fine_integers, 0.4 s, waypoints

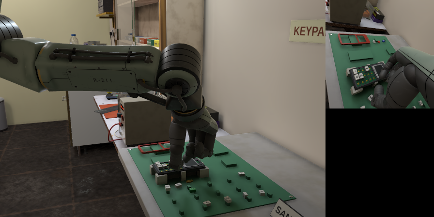R 490 40 40, -12 5 -99, 58 82 -3, 7, tips 22 37 128, 24 76 131, 8 52 90, -13 48 80. Base. Camera 397 -592 342, 7 96 -26, 100 -8 -1
48966,3999,4019,-9105,-28673,-160,750,2186,3726,12846,2366,7562,13056,824,5209,8962,-1349,4829,7983,0,0,0

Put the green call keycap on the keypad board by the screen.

50090,417,3889,-15388,-25025,-877,793,2193,3669,12850,2361,7545,12992,822,5231,8902,-1329,4808,7976,-1,0,-1
